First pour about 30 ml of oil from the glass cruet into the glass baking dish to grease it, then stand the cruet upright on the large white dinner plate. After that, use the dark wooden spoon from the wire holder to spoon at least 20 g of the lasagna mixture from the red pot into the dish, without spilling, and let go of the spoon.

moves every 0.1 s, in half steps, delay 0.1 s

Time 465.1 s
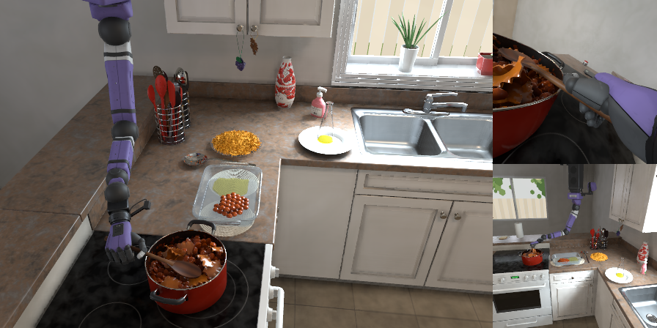C533 R412732470524591466503465406000t554580577i520532571m506529574r491527584l476532591e384687595

Rt507491501i498500501
Rt503494500i499500502
Rt497500498i499501503
hold
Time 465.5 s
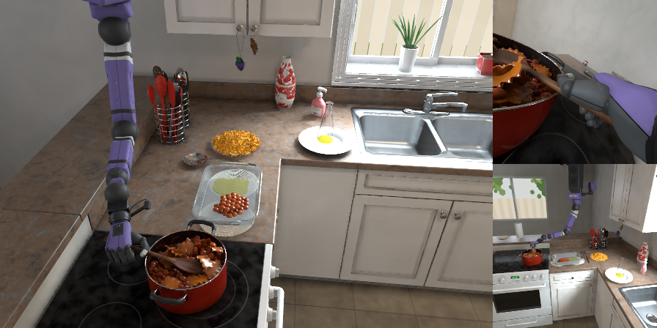C533 R412732470524591466503465406000t562570578i518531573m506529574r491527584l476532591e384687595

Rt489515496i501500499
Rt494512499
Rt498507501
Rt502500503
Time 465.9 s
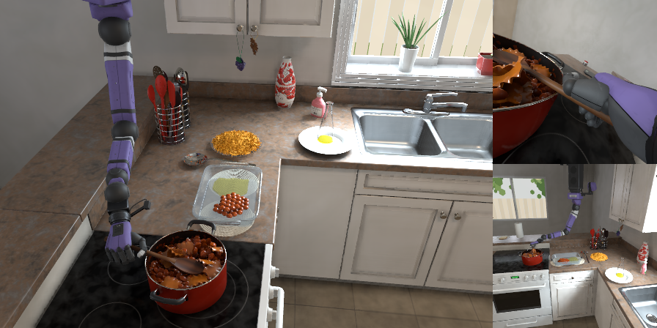C533 R412732470524591466503465406000t554581575i519531574m506529574r491527584l476532591e384687595

hold
Ri501501499
Rt501499501i501501498
hold
